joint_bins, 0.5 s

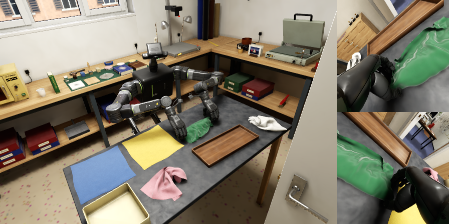R joints 103 45 -87 112 60 -79 69, 544 -151 28, 0 0 -100, 100 2 0, 52, tips 15 13 124, 21 80 125, 4 80 125, -12 80 122, -28 83 110. L joints 95 35 -77 109 54 -88 68, 549 96 28, 0 0 -100, -100 4 0, 52, tips 15 -13 124, 21 -80 125, 4 -81 125, -12 -81 122, -27 -83 110. Torso joints 178. Base. Camera 1319 -738 823, -70 46 -54, 59 80 -8

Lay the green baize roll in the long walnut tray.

126 126 127 129 124 126 135 138 128 128 128 128 128 128 128 128 128 128 128 128 128 128 128 126 125 126 128 124 125 135 138 128 128 128 128 128 128 128 128 128 128 128 128 128 128 128 128 128 128 128
